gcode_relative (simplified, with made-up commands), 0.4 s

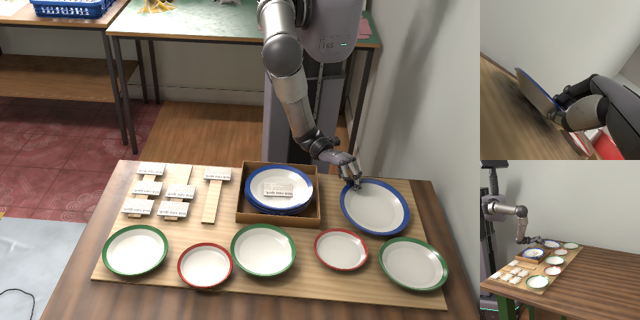R 449 -24 47, 66 28 -70, 64 27 72, 0, tips 12 36 103, 19 45 105, 5 46 105, -8 35 48. Base. Camera 1228 -450 796, -77 13 -62, 16 99 1

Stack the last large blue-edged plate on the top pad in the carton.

G91 G1 X6.2 Y-2.4 Z41.2 A3.6 B-8.6 C-0.1 S0.0
M100 (thumb) -0.1 -1.6 0.2
M100 (index) 0.0 -1.0 -0.5
M100 (middle) 0.1 -1.2 -0.2
M100 (ring) 0.0 0.9 -0.9
